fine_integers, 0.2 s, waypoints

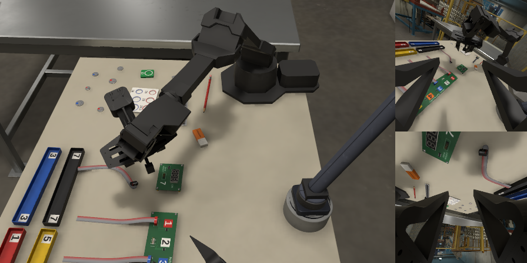R 368 -101 115, 13 -57 -81, 89 43 -15, 38. L 276 192 204, 40 -91 -12, -83 -41 38, 66. Camera 242 434 731, 0 -69 -72, -100 1 -1
36846,-10129,11476,13571,22701,-6081,3800,27589,19217,20393,17058,-6854,11676,6600

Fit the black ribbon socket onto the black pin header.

37582,-8915,9275,12397,21651,-5096,3800,27591,19220,20388,17038,-6850,11682,6600
